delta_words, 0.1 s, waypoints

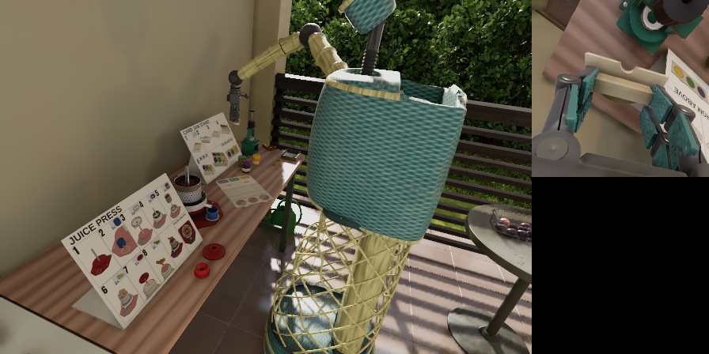R -150 555 1821, 0 100 0, -2 0 -100, 61. Base. Camera 774, 4 47 88, 100 -8 0

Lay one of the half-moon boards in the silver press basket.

R right 18 up 36 near 102 ccw 18 close 9 B500500500
